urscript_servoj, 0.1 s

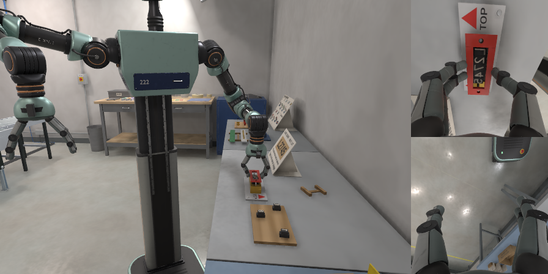R joints -16 107 123 -85 68 124, 383 -404 319, 0 0 -100, 0 100 0, 126, tips 0 -75 146, 12 74 147, -12 74 147. L joints -27 37 119 32 -87 78, 285 355 72, -1 0 -100, -49 -87 0, 41, tips 0 29 145, 12 -29 146, -12 -29 146. Torso joints 891. Base. Camera 1158 -241 534, -89 37 -27, 38 92 -1
servoj([-0.2783, 1.8658, 2.1486, -1.4781, 1.1785, 2.1713]) # right
rq_move(0) # right
set_thumb([0.000, -0.075, 0.146]) # right
set_index([0.012, 0.074, 0.147]) # right
set_middle([-0.012, 0.074, 0.147]) # right
servoj([-0.4719, 0.6470, 2.0723, 0.5662, -1.5194, 1.3553]) # left
rq_move(172) # left
set_thumb([0.000, 0.029, 0.145]) # left
set_index([0.012, -0.029, 0.146]) # left
set_middle([-0.012, -0.029, 0.146]) # left
set_torso([0.891])
set_base([0.000, 0.000, 0.0000])

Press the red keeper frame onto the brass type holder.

servoj([-0.2738, 1.8577, 2.1496, -1.4827, 1.1857, 2.1718]) # right
servoj([-0.4727, 0.6501, 2.0715, 0.5703, -1.5179, 1.3538]) # left
rq_move(202) # left
set_thumb([0.000, 0.016, 0.141]) # left
set_index([0.012, -0.019, 0.144]) # left
set_middle([-0.012, -0.017, 0.144]) # left
set_base([0.000, 0.000, 0.0001])
